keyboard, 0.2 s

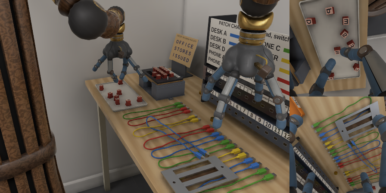R 259 333 647, 0 100 0, -69 0 73, 195, tips 0 -110 179, 109 0 179, 0 109 179, -109 0 179. L -123 446 1183, 1 100 1, -51 1 -86, 22, tips 0 21 179, 146 0 158, 0 -20 179, -146 0 158. Camera 550, 0 42 91, 100 0 0

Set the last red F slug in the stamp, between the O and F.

L> a31 f22 s7 e9 x1
